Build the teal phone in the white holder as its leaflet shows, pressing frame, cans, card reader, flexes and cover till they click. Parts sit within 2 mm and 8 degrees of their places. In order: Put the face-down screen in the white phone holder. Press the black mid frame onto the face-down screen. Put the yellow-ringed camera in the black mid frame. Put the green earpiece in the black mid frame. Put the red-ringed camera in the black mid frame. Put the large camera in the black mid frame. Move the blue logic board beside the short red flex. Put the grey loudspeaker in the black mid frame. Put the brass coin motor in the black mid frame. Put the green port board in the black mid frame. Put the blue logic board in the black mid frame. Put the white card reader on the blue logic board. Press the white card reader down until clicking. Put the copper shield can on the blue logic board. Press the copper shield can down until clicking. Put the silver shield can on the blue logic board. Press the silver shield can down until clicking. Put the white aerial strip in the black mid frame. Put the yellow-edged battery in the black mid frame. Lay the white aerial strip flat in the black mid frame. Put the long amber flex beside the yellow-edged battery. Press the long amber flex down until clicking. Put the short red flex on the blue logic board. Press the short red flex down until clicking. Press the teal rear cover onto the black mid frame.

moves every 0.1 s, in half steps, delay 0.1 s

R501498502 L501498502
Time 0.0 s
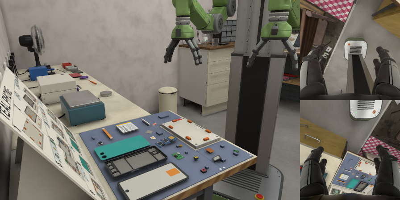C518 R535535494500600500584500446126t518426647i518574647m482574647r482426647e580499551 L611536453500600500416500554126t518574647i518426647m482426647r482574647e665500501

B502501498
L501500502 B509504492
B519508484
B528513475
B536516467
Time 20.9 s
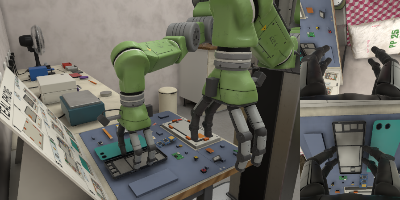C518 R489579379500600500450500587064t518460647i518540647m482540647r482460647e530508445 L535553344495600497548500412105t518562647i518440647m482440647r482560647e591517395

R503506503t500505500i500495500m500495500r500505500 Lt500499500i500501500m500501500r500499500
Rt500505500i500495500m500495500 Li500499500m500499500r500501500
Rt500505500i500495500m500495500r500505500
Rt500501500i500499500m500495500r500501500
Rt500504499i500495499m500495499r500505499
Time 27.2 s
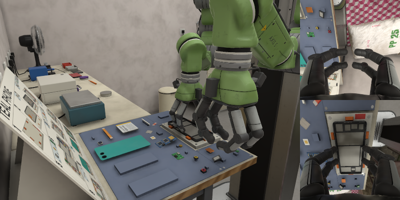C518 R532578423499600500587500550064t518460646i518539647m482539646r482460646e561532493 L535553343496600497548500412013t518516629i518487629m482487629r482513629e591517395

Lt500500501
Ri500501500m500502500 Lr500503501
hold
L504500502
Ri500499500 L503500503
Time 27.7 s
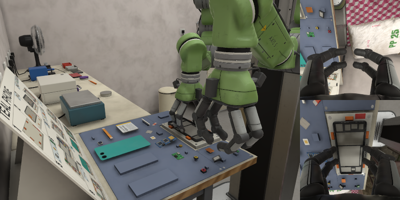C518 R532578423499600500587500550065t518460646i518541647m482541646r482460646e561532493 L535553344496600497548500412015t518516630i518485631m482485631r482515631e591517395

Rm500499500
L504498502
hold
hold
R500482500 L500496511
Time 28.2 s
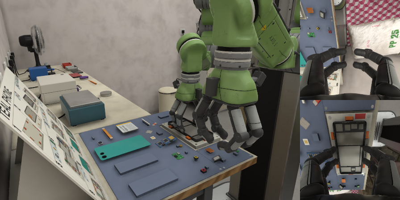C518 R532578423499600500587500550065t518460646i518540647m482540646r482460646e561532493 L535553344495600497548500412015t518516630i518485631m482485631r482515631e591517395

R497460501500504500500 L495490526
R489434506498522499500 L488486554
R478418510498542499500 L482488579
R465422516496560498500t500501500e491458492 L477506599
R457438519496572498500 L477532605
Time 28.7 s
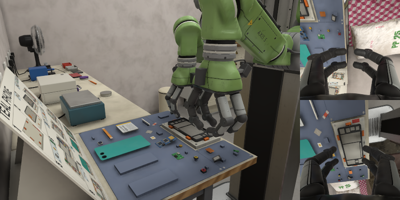C518 R527562425500600498597501525064t518460646i518540647m482540646r482460646e559524492 L531551360495600497548499412015t518516630i518485631m482485631r482515631e593517402

R453458519496576500500 L480566594
R454474517496576500500e493496495 L484592574e515558526
R454488517496576500500 L488598549
R453496519497578501500 L493590532
R453498519497578503500e490508498 L497566518e507526505
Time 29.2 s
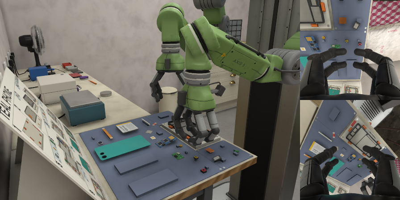C518 R515556430498600495593500464064t518460647i518540647m482540646r482460646e558523491 L526570377496600497548499412015t518516630i518485631m482485631r482515631e596528408

R453498519496576505500e492498499 L500542511e507516505
R452498521498576506500e496496500 L502520505e504512502
R452496521498576506500e487500495 Le500506500
R451492518498576506500e485502489
R451492518498576506500e483498488
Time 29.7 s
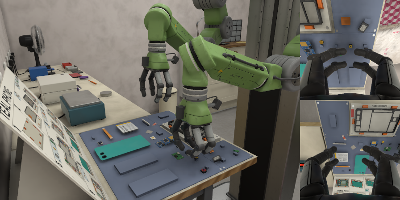C518 R502555435491600495548500412064t518460647i518540647m482540646r482460646e555523491 L526578379496600497548500412015t518516630i518485631m482485631r482515631e598533409

R450490520499578506500e479492487
R448486519499578506500e475492483
R448484519499576506500e469490480
R446482520501576507500e464486478
R445484522502576505500e460482476
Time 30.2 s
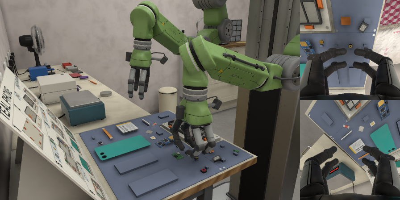C518 R487552441486599503480500402064t518460647i518540647m482540646r482460646e549521487 L526578379496600497548500412015t518516630i518485631m482485631r482515631e598533409

R442488523502576505500e459478478 Le496506498
R439496522504576506500e456478477
R436502523504576506500e453474478 Le496504498
R434508526504570506500e450476481 Le496502498
R437510525502558505500e446484484
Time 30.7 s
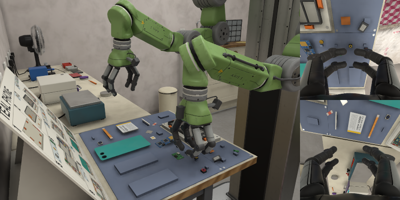C518 R471551447489598515422501438064t518460647i518540647m482540646r482460646e538515481 L526578379495600497548500412015t518516630i518485631m482485631r482515631e598533409

R450510520501538503500e455496487
R466506514501518503500e471498492
R484502506501506503500
hold
hold
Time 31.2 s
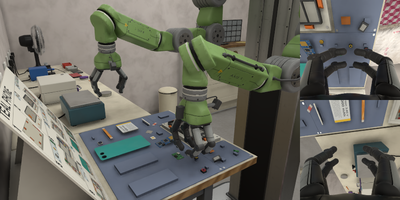C518 R460553451492598519409500459064t518460647i518540647m482540646r482460646e529512479 L526578379495600497548500412015t518516630i518485631m482485631r482515631e598534409

hold
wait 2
Rt500498501i500502501m500502501r500498501
Rt500490502i500510502m500510502r500490502
Rt500479502i500522502m500522502r500479502
Rt500475501i500528500m500528500r500472500
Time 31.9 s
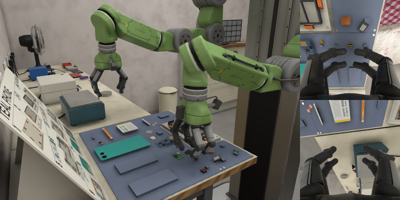C518 R461553451491598519409500459070t518457648i518543648m482543647r482457647e529513479 L526578379496600497548500412015t518516630i518485631m482485631r482515631e598534409

Rt500479499i500524498m500523498r500476498
Rt500487498m500513498
Rt500493498
hold
hold
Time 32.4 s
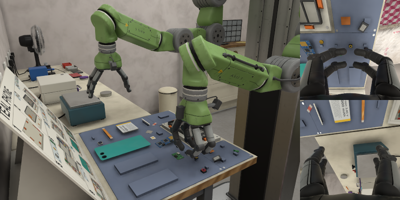C518 R460553451491598519409500459126t518427647i518574647m482573647r482426647e529513479 L526578379496600497548500412015t518516630i518485631m482485631r482515631e598534409

Rt500510500i500495500m500495500r500506500 L503504499
Rt500513500i500489500m500489500r500511500 L503512497
Rt500511500i500489500m500489500r500511500 L503522497500498500500
Rt500502500i500499500m500499500r500501500 L503528499
Rt500501501i500496501m500496501r500505501 L503524499
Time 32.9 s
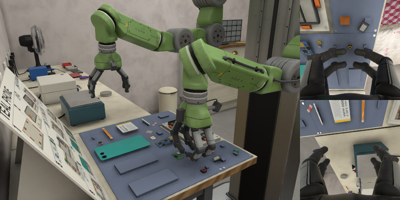C518 R461553451491598519409500459110t518438647i518564647m482564647r482436647e529513479 L526581378496600497548500412015t518516630i518485631m482485631r482515631e598535409

Rt500496499i500500499m500499499r500501499 L503516499t500496500i500503500m500503500r500497500
Rt500501499i500498499r500503499 L503508499t500494500i500505500m500505500r500495500
Rt500502499i500498499m500498499r500501499 Li500505500m500505500r500495500
Rt500504501i500497501m500496501r500504501 Lt500496500i500505500m500505500r500495500
Rt500508502i500489502m500488502r500512502 Lt500497500i500505500m500505500r500495500
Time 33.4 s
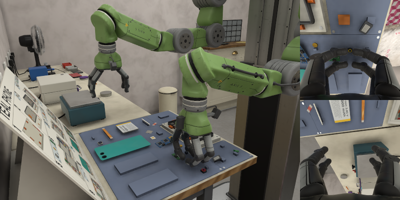C518 R460553451491598519409500459107t518439647i518562647m482561647r482439647e529513479 L526585378496600497549500413006t518511630i518489631m482489631r482511631e599537410

Rt500501500i500498500m500498500r500503500 Lt500502500i500501500m500505500r500495500
Rt500504500i500493500m500493500r500507500 Lt500500499i500502499m500501500r500499500
Rt500496499i500505499m500506499r500493499 Lt500497498i500506496m500503497r500497497
Rt500497499i500505499 Lt500496498i500506496m500504496r500496496
Rt500501499i500500499m500500499r500501499 L502496501t500495498i500508496m500505497r500495497
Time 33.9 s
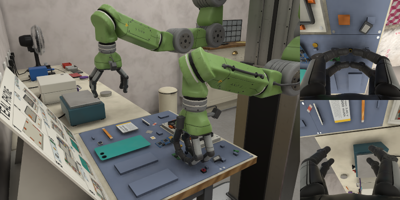C518 R460553451491598519409500459096t518443647i518555648m482554647r482446647e529513479 L526585378496600497549500413005t518511630i518490631m482493631r482507630e599537410

Rt500509499i500492499m500490499r500510499 L502484505t500495497i500509495m500506497r500495497
Rt500514500i500489500r500511500 L502472516t500494497r500494497
Rt500512499i500489499m500488497r500512496 L502468546t500493496i500510494m500507496r500493496
Rt500506501i500488494m500488492r500512492 L501470579
Rt500503499i500490491m500494496r500506496 L501478605t500492495i500512493m500508495r500492495
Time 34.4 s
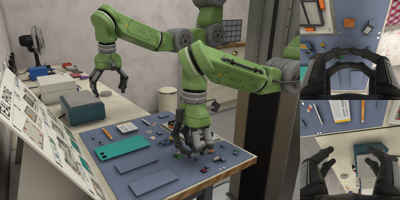C518 R460553451491598519409500459078t518454646i518548647m482547646r482454646e529513479 L526580383496600497549499413004t518511631i518490631m482494629r482506629e600535411

Rt500504496i500494493m500496495r500504495 L500486617
Rt500506491 L500492622502498501500
Rt500500502i500496499m500494497r500505497 L500498622
Rt500499501i500500499m500500499r500500499 L503502621e494500515
Rt500502498i500499500m500499500r500501500 L502504618503500499500e487500516
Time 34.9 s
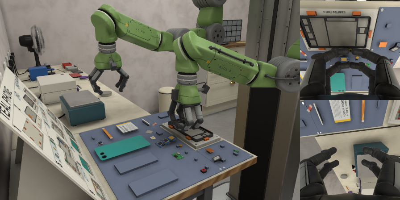C518 R461553451491598519409500459061t518459644i518536638m482536638r482464638e529513479 L525577416495600496549499413004t518510631i518490631m482494629r482506629e603536416

Rt500507496i500495499m500495499r500505499 L501508609e482502516
Rt500502496i500501500m500501500r500498500 L502512592
L500514561
Rt500499498 L500516530
L502512510
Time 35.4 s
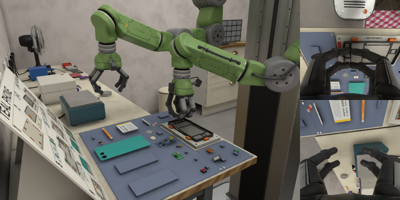C518 R460553451491598519409500459057t518463639i518536638m482536638r482464638e529513479 L525579438496600496549499413004t518510631i518490631m482494629r482506629e600537419

hold
hold
hold
L502502501500498500500
L503504499
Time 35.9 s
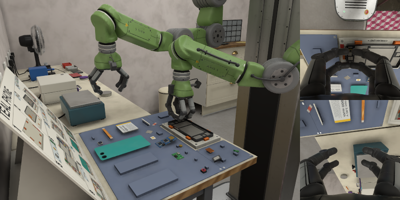C518 R461553451491598519409500459058t518463638i518537638m482537638r482462638e529513479 L525581439496600497549500413004t518510631i518490631m482494629r482506629e600537419

L503506499
L503506499
L501504498
hold
L503500499
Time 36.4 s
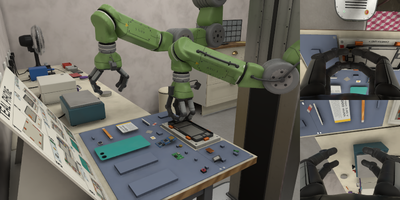C518 R461553451491598519409500459058t518463638i518537638m482537638r482462638e529513479 L525582439496600497550500414004t518510631i518490631m482494629r482506629e600538419

hold
Lt500494497i500509495m500506497r500494497
Lt500498499i500503499m500502499r500498499
Lt500501500i500499500m500499500r500501500
Lt500502500
Lt500503500i500497500m500498500r500502500
